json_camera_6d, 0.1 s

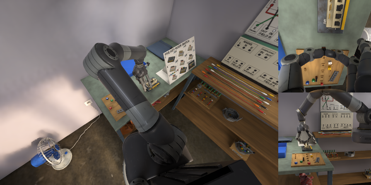R 12 -90 950, 6 62 78, 63 58 -51, 1, tips 0 -14 157, 30 97 175, 0 10 160, -30 95 176. Camera 830, 0 -57 -82
{"arm": {"position": [0.012, -0.090, 0.950], "rotation": [0.771, -0.525, 0.360, 0.634, 0.583, -0.508], "gripper": 0.001, "thumb": [0.000, -0.014, 0.157], "index": [0.030, 0.097, 0.175], "middle": [0.000, 0.010, 0.160], "ring": [-0.030, 0.095, 0.176]}}

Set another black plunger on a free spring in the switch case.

{"arm": {"position": [0.058, -0.111, 0.951], "rotation": [0.771, -0.527, 0.358, 0.635, 0.582, -0.508], "gripper": 0.000, "thumb": [0.000, -0.011, 0.156], "index": [0.030, 0.095, 0.176], "middle": [0.000, 0.004, 0.156], "ring": [-0.030, 0.094, 0.176]}}
